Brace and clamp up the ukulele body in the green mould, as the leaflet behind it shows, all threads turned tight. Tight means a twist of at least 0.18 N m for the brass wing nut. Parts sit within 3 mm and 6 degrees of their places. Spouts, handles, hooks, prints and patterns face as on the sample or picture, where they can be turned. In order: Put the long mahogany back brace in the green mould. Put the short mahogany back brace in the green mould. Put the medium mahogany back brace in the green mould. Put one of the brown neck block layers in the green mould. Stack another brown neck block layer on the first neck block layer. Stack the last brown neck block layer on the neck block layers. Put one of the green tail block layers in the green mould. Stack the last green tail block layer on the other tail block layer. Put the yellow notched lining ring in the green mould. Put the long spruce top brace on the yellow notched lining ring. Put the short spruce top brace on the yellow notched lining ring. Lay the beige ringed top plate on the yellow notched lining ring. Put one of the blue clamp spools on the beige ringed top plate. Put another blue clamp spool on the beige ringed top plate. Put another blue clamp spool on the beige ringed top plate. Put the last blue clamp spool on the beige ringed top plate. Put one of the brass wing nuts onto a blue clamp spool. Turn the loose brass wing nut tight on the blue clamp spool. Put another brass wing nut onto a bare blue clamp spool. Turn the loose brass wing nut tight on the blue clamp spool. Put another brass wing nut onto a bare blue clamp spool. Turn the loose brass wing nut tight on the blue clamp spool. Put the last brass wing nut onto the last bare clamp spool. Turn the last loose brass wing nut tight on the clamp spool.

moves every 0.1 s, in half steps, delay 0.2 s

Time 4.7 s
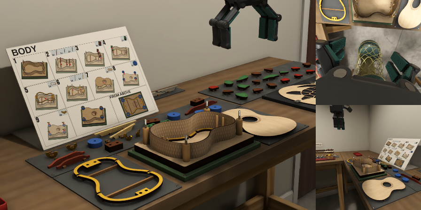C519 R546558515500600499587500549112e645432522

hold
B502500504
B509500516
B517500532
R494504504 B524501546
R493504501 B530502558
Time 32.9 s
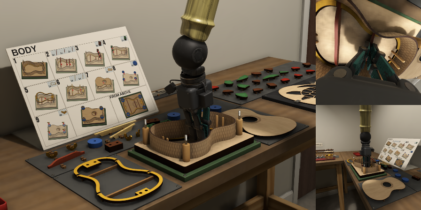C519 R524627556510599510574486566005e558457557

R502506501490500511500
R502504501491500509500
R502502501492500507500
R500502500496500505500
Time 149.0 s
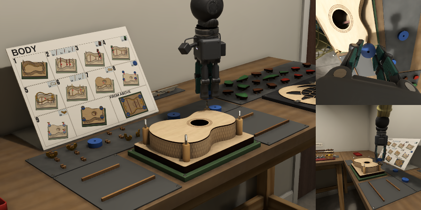C519 R531605582500600499478501597036e611458600

R500508500
R500510500
R500510500
R500510500
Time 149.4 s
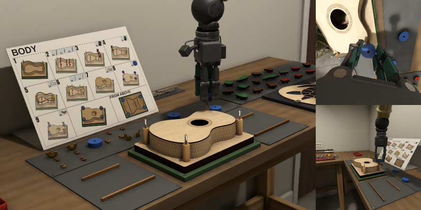C519 R531607582499600500478500597036e609458600

R501510498
R501510498
R500508500
R500506500
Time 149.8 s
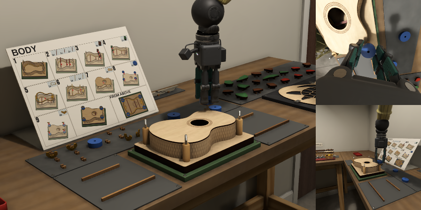C519 R531609582499600500478500597036e608459600

R500504500
R499502497
R497502496
R498502499
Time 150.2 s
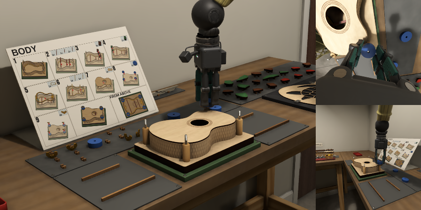C519 R531611582499600500478500597036e606460600

hold
R501500498
R501500498500500500500
R500502500
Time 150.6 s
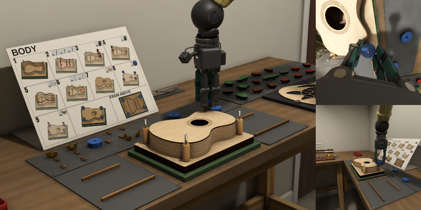C519 R531611582499600499478500598036e606460600

R498504499
R500506500
R500508500
R500508500
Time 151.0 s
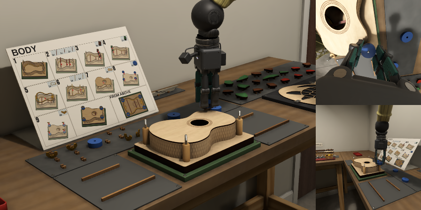C519 R531612582499600499478500598036e605460600

hold
hold
hold
R499500497500500500510
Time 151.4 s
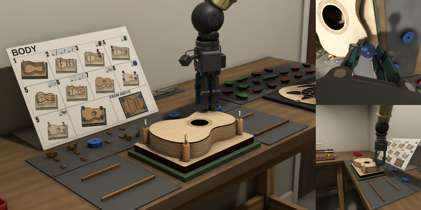C519 R531613582499600499478500598036e604461600

R499500497500500500508
hold
R500500500
R500492500e510502507
R500480500
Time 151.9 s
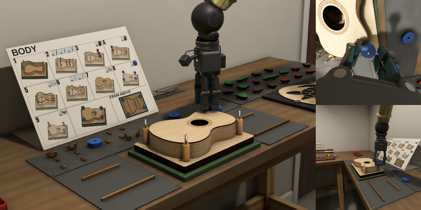C519 R531613582499600499478500598044e604461600

R493468510500500500503
R480460528
R460474552
R444508571501498498500e485544531
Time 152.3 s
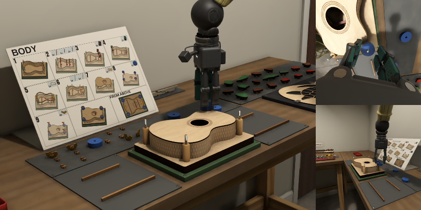C519 R531610583499600499478500597047e607460601

R435538582
R435554582
R439556573500498500500
R448558562e458566527
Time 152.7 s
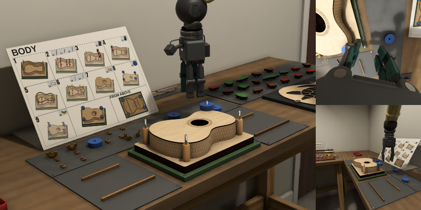C519 R520610597500600499477501597047e606468607

R462554546
R481542526
R492524507
hold
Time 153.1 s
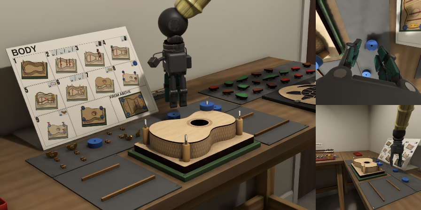C519 R509622611501600499476501597047e596481612

R499500497
R500500500
hold
hold
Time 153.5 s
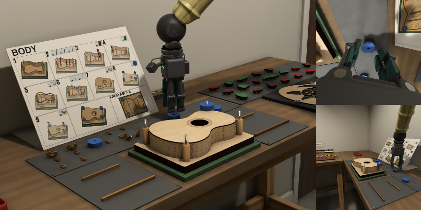C519 R508625612500600499476501597047e594483612

hold
hold
R500504500
R500512500
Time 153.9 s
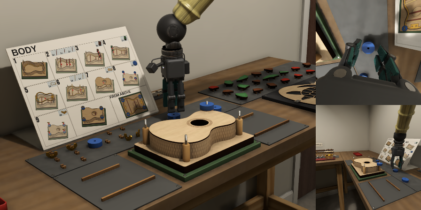C519 R508625612500600499476500597047e594483612

R498520499
R499524497
R501522498
R500516500
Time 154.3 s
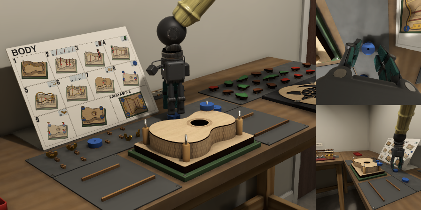C519 R508628612500600499476501597047e593485612

R500508500
hold
hold
R501498498500500500460
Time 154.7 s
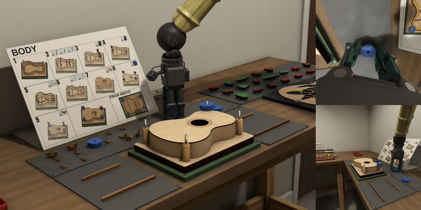C519 R508632612500600499476501597047e591486613

R500498500500500500460
R500498500500500500460
R500500500500500500490
R499500497500500500490
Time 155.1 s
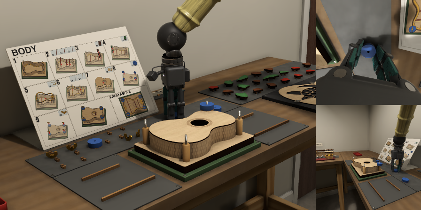C519 R508631612500600499476501597037e591486613

R498500499500500500490
hold
hold
hold
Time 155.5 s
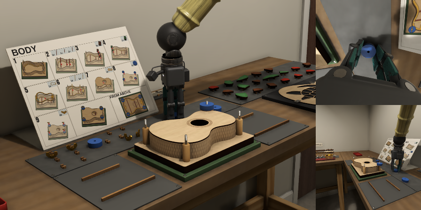C519 R508631612500600499476501597037e591486613

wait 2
R501486498
R499470493e516484499
R492450474e513472491
R486440451e502460477
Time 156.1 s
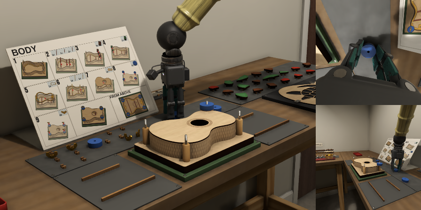C519 R508630612500600499476501597037e592486612

R476438424e486452464
R471446407e476454458
R470452399e469458454
R469458397e465462452
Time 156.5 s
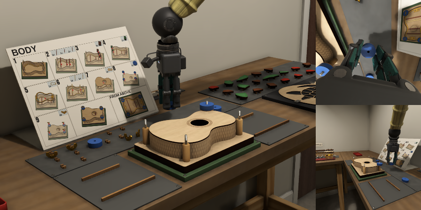C519 R504617600500600500476500597037e592478608

R469462397e463464452
R468464394e461468451
R468466394e461472448
R468470394e459474447
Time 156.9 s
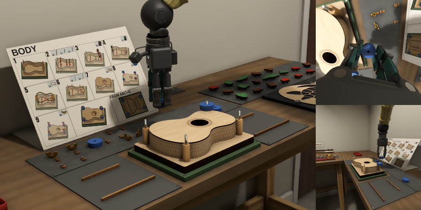C519 R497609578500600500476500597037e584469597

R469480401e458482449
R472490414e462488455
R482504440e470498470
R490512469e478504485
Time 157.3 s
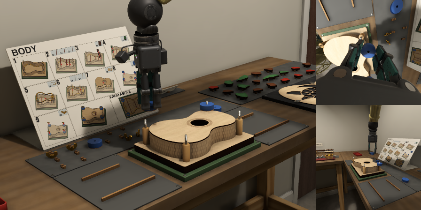C519 R491603556500600500476500597037e575463585

R496510489e490506498
hold
hold
hold
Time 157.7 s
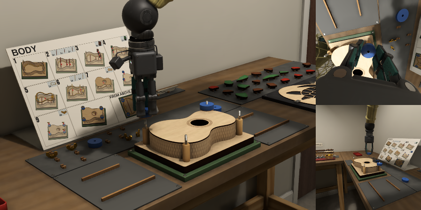C519 R489605550500600499476501597037e570463580

hold
hold
hold
hold
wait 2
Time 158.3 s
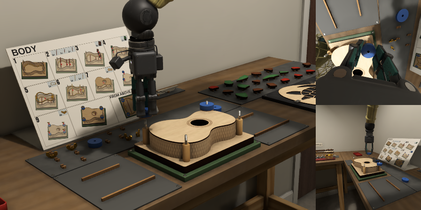C519 R489605550500600499476501597037e570463581

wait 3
R500504500
R500508500
R500510500
R501510498
R501510498
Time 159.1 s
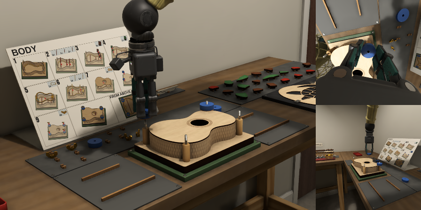C519 R489606550500600499476501597037e570464581

R501510498
R500510500
R500510500
R500508500
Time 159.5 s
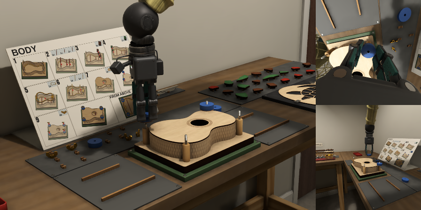C519 R489608550500600499476501597037e568465580

R500508500
R500508500
R502506501
R500504500
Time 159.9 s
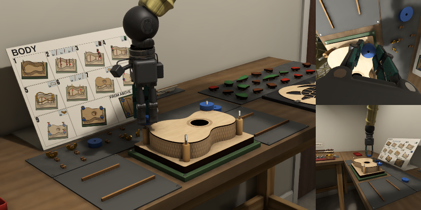C519 R489610550500600499476501597037e567465580

R499502497
R498500499
hold
R502500501
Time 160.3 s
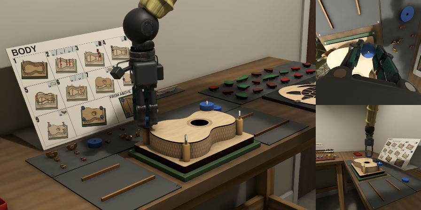C519 R489611550500600499476501597037e566466580

R503502499
R501502498
R499504497
R500506500
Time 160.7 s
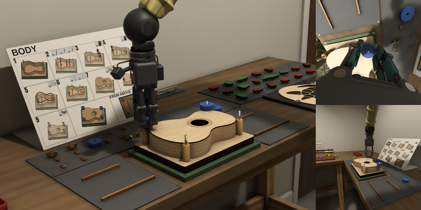C519 R489611550500600499476501597037e566466580

R500506500
R500506500
R500506500
hold
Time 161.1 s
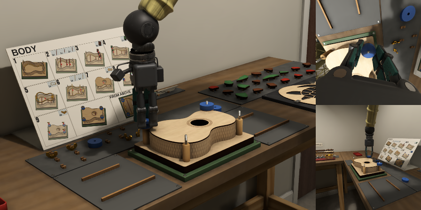C519 R489613550500600499476501597037e566466580

hold
R501500498
hold
hold
hold
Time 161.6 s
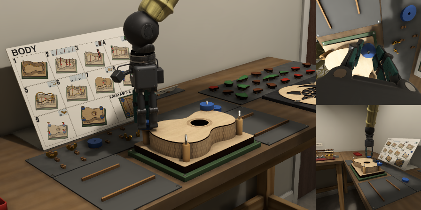C519 R489613550500600499476501597037e565467580

R500500500500500500510
R500500500500500500508
hold
hold
R500492500
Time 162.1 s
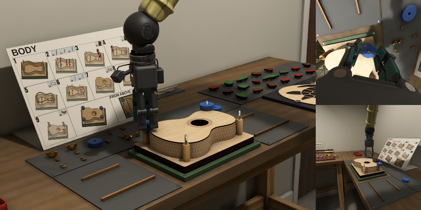C519 R489613550500600499476501597045e565467580

R500480500
R487468505502496501500e515494510
R464460514502492501500e511506519
R437476525500486500503e491528520
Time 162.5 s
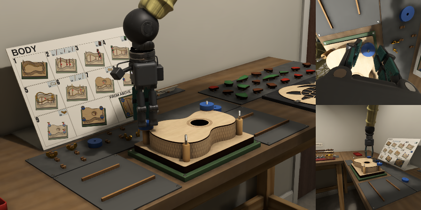C519 R489611550500600499476501597045e566466580

R413510534498480499500e465556519
R400538539500478500500e448578517
R399552540500478500500
R410556535500478500500
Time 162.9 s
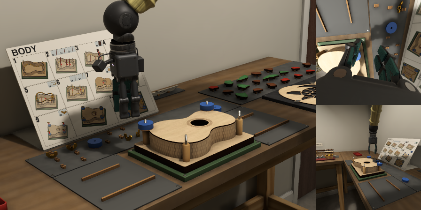C519 R474609556500600499464501593048e564472584

R423560532501480503500
R442554523501486503500
R468544511
R488526503501498503500e488524501
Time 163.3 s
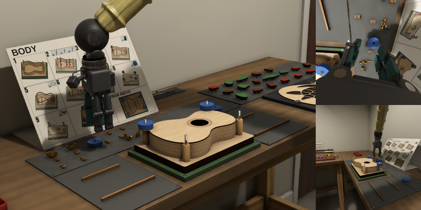C519 R456621564501600499451501587048e552490586

R497510501
hold
hold
hold
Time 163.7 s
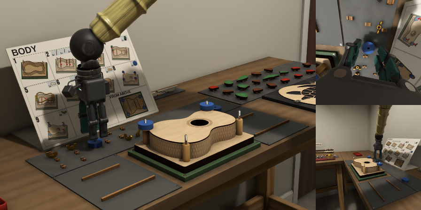C519 R453625564500600499449501586048e548497586

hold
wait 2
R500506500
R500512500
R501520498
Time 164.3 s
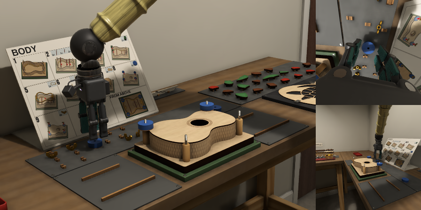C519 R453625564500600499449501586048e549497586

R501524498
R500524500
R500516500
hold
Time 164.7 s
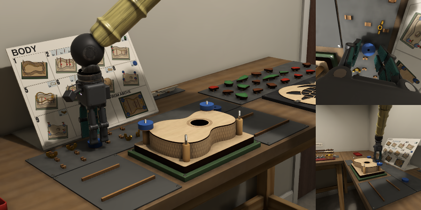C519 R453629564500600499449501586048e547499585

R501500498
R500500500500500500460
R500500500500500500460
R500500500500500500460
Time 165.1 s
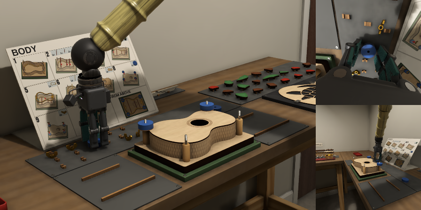C519 R453631564500600499449501586048e547500585

R501500498500500500490
R501500498500500500490
R500500500500500500490
hold
hold
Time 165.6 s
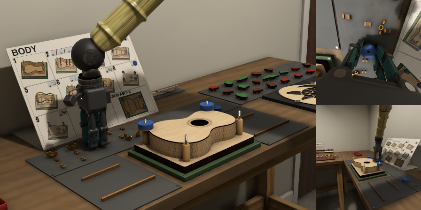C519 R453632564500600499449501586037e547500585

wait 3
R501486498
R502468496
R511442490e521462503
R526426482e531444504
R549422468e540428499
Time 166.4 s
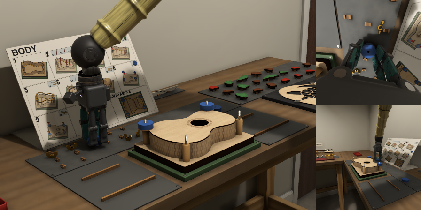C519 R453629564500600499449501586037e548498585

R567430452e546422496
R581444441e546424491
R587458437e545430488
R592470437e542438487
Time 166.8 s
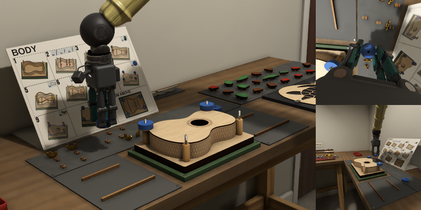C519 R462613558499600499449500586037e556483585

R593476436e539442483
R594480434e534442479
R594482434e532446475
R594486432e530448470
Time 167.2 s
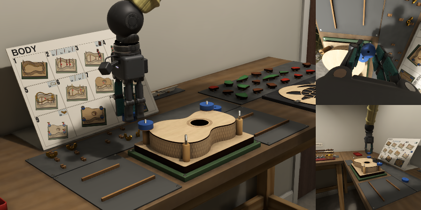C519 R482606544499600499449500586037e565468581

R594490432e527452466
R589496438e519458465
R579504447e509466467
R552514465e497484474
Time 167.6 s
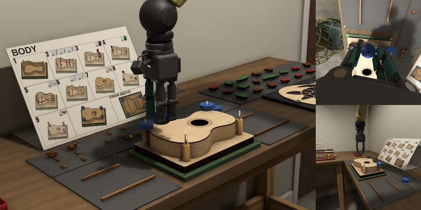C519 R502602530499600499449500586037e572456574

R525518481e489498486
R508514493e493506497
Re497504501
hold
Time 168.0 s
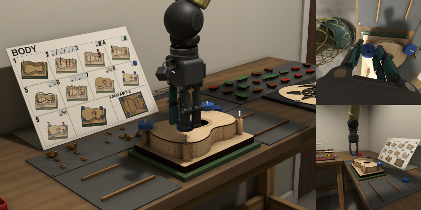C519 R513604522500600499449501586037e572451568

hold
hold
hold
hold
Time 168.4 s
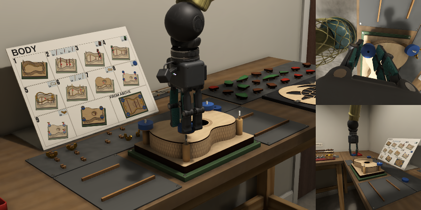C519 R514605522500600499449501586037e572452568

hold
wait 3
R500502500
R500506500
R500508500
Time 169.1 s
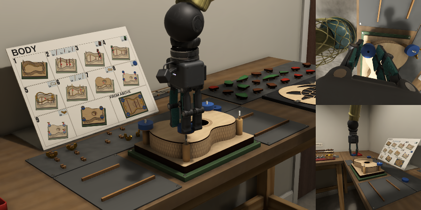C519 R514605522500600499449501586037e572452568

R500510500
R501510498
R501510498
R500508500
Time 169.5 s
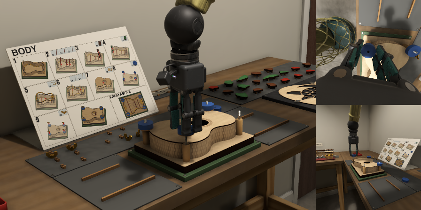C519 R514607522500600499449501586037e571453568

R500510500
R500510500
R500510500
R500508500
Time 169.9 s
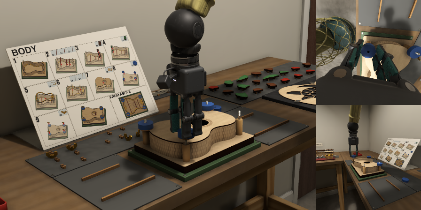C519 R514609522500600499449501586037e569453567

R500508500
hold
R499502497
hold
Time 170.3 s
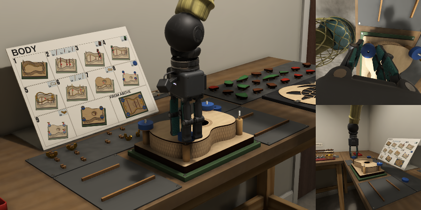C519 R514611522500600499449501586037e567454566

R498502499
hold
R503500499
R503502499
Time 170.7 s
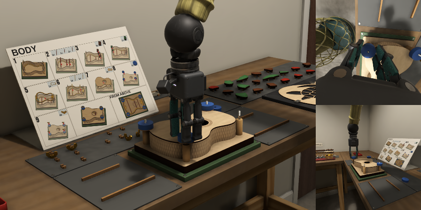C519 R513611522500600499449501586037e567454566

hold
R500504500
R500508500
R500508500
